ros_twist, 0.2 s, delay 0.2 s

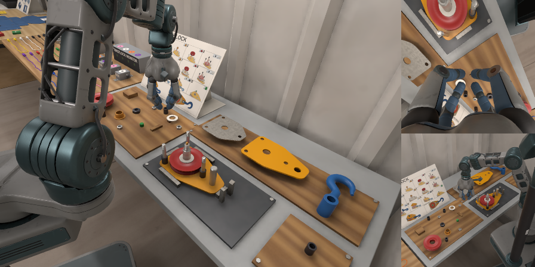R 466 207 143, -1 0 -100, -49 87 0, 25, tips 0 -22 158, 22 0 157, 0 22 158, -22 0 158. Base. Camera 252 -461 540, 38 70 -60, 90 -44 5

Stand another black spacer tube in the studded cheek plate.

twist: {linear: {x: 0.093, y: 0.252, z: -0.099}, angular: {x: 0.01, y: 0.03, z: 0.36}}
gripper: {position: 0.026}
thumb: {thumb_x: 0.000, thumb_y: 0.000, thumb_z: 0.000}
index: {index_x: 0.000, index_y: 0.000, index_z: 0.000}
middle: {middle_x: 0.000, middle_y: 0.000, middle_z: 0.000}
ring: {ring_x: 0.000, ring_y: 0.000, ring_z: 0.000}
cmd_vel: {linear: {x: 0.000, y: 0.000}, angular: {z: 0.00}}
